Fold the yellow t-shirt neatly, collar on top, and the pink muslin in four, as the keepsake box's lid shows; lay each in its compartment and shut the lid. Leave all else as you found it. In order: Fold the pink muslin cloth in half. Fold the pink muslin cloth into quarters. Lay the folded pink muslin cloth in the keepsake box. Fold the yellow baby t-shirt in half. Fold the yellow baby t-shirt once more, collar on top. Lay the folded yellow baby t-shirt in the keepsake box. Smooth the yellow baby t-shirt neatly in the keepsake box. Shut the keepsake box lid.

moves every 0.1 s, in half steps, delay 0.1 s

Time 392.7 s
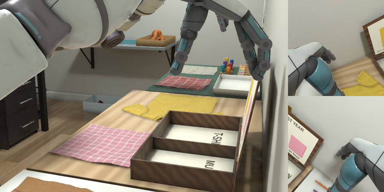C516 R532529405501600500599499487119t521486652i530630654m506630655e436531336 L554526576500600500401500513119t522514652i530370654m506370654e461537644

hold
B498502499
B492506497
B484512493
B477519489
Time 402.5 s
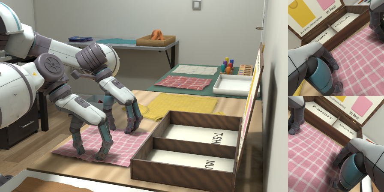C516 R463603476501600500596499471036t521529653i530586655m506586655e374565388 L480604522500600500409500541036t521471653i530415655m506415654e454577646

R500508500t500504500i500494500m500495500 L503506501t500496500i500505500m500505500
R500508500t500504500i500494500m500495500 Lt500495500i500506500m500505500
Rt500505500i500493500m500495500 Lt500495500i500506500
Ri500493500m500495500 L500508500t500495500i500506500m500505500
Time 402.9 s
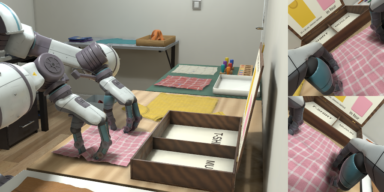C516 R463602476501600500596499471027t521533653i530580655m506580654e374565388 L480604522500600500409500542027t521468653i530421655m506421654e454577646

Rt500505500i500493499m500495500 Lt500495500i500506500m500505500
Rt500505500i500493499m500495500 Lt500494500i500506500
Rt500505500i500493500m500495500 Lt500494500i500506500m500505500
Rt500505500i500495500m500495500 L502506499t500494499i500507499m500505500
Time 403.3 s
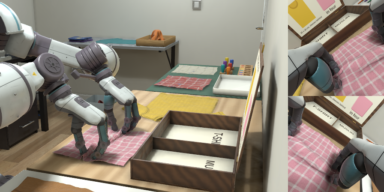C516 R463602476500600500596500471015t521538654i530572655m506574654e374565388 L480603522500600500409500541016t521463654i530427655m506426654e454577646

Rt500506500i500495500m500495500 Lt500493499i500507499m500505500
Rt500506500i500493500m500495500 L502508499i500507500m500505500
Rt500507500m500495500 Li500505500m500505500
Rt500507499i500493499m500495500 Lt500496500i500506499m500505500
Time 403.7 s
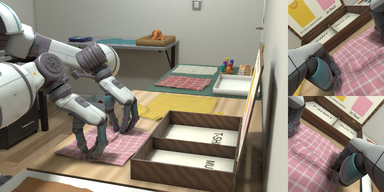C516 R463602476500600500596500471002t521543654i530565656m506567655e374565388 L480604522500600500409500541002t521457653i530436655m506433655e454577646

R500506500m500495500 Lt500496500m500505500
Rt500502499m500494500 Lt500496500m500505500
R502508499t501510497i500493497m500498498 Lt500495500
Rt502525491i499483493m500494496 L501508502t500498500i500501500m500501500
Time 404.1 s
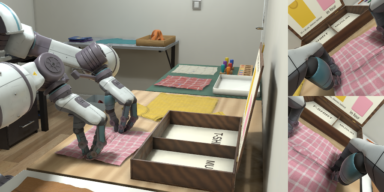C516 R463602476500600500596500471000t521544654i530562655m506562655e374565388 L480604522500600500409500541000t521456654i530438655m506438655e454577646

Rt504538484i498475489m501491494 Lt502484495i499510496m500505497
Rt505540481i497473487m501490494 Lt503471488i499520491m501510494
Ri497474487 Lt505461482i498526487m501513493
hold
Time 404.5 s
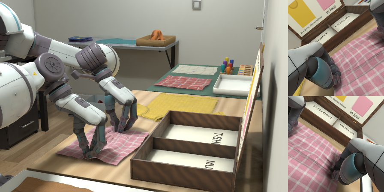C516 R463603477500600500596500471000t521547653i531560654m507562653e374565388 L480604522500600500409500541000t521453653i529439654m507439654e454577646

hold
hold
R501508497 Lm501513493
hold
hold
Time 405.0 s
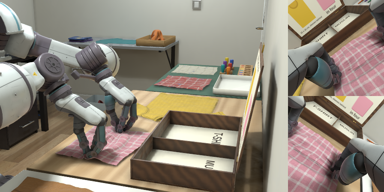C516 R463603476500600500596500471000t521547653i530561654m507562653e374565388 L480604522500600500409500541000t522452653i530441654m508439654e454577646

hold
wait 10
R499502498 L502504499
R499496498 L502498499
R501488497 L500488500
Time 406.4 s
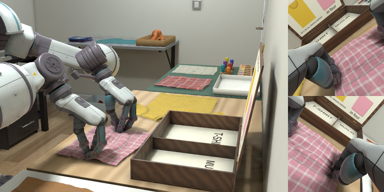C516 R463603476500600500596500471000t521547653i530561654m507562653e374565388 L480604522500600500409500541000t522452653i530441654m509439655e454577646

R501480497 L500480500
R501474497 L500474500
R501474497 L502472499
R504474499 L503472501
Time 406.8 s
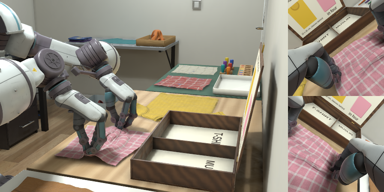C516 R463598476500600500596500471000t521548653i530561654m507562653e375563388 L480599522500600500409500541000t522452653i530441654m509439655e455575645

R504474499 L503474501
R503472497 L503474501
R503472497 L502474499
R506474498e508482499 L504472499
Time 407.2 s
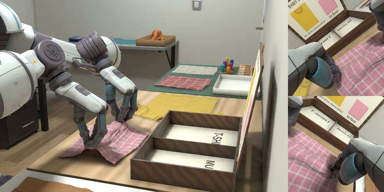C516 R464593475500600500596500471000t521548653i530561654m507562653e376561388 L481594522500600500409500542000t522452653i530441654m509439655e457573644

R506474498 L506474498
R508474497 L506474500e509482495
R509474497 L506476500e509482495
R511474496 L508474499e509484495
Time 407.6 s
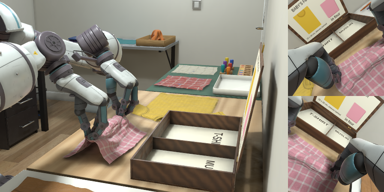C516 R465587475500600500596500471000t521548653i530561654m507562653e378557388 L482588522500600500409500541000t522452653i530441654m509439655e459569643

R511476496 L508474497e508488493
R513476495 L508474497e507488491
R513476495 L509476497e507488491
R513478495 L509478497e508488493
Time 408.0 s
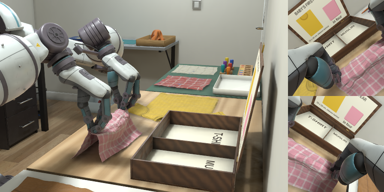C516 R468582474500600500596500471000t521548653i530561654m507562653e380555388 L483583521500600500409500541000t522452653i530441654m509439655e460567641

R513480495 L508480497
R511484496 L508484499
R508488497 L506488500
R504494499
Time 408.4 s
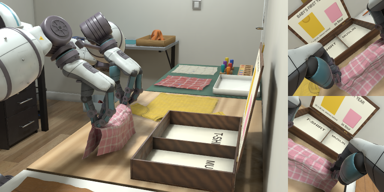C516 R470578473500600500596500471000t521548653i530561654m507562653e381553389 L485579521500600500409500541000t522452653i530441654m509439655e461565640

L500498500
hold
hold
hold
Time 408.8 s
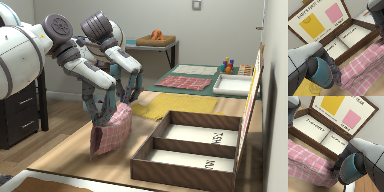C516 R470577473500600500596500471000t521548653i530561654m507562653e381553389 L485578521500600500409500541000t522452653i530441654m509439655e461565640

hold
hold
hold
hold
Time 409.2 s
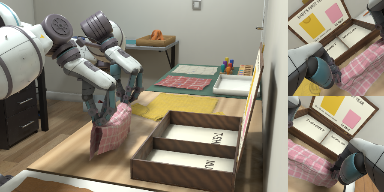C516 R470577473500600500596500471000t521548653i530561654m507562653e381553389 L485578521500600500409500541000t522452653i530441654m509439655e461565640

hold
hold
hold
hold
